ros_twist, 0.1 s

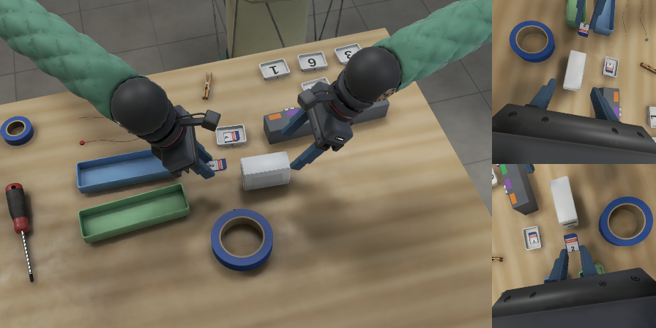R 745 -308 901, 1 43 -90, 100 -2 0, 23. L 746 -145 916, -1 -57 -82, -100 1 0, 66. Camera 1322 -334 1779, -54 9 -84, 18 98 -1

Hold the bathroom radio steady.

right_twist: {linear: {x: 0.004, y: 0.003, z: -0.003}, angular: {x: 0.00, y: 0.00, z: 0.00}}
right_gripper: {position: 0.000}
left_twist: {linear: {x: 0.000, y: 0.001, z: 0.000}, angular: {x: 0.00, y: 0.00, z: 0.00}}
left_gripper: {position: 0.066}
